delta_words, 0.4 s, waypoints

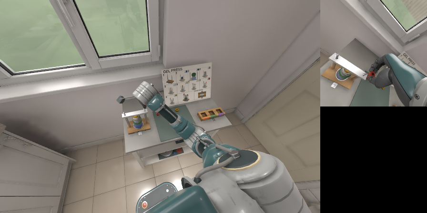R -93 501 415, 4 100 2, -25 -1 97, 11, tips 16 33 124, 23 58 125, 7 61 126, -10 43 56, -22 42 51. Base. Head -26 51. Camera 736, 0 78 63, 100 0 0

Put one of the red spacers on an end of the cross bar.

R left 6 down 2 away 4 tipaway 0 close 11t500512496i499497499m499491496r500499500l500500500 B500500500 E500500
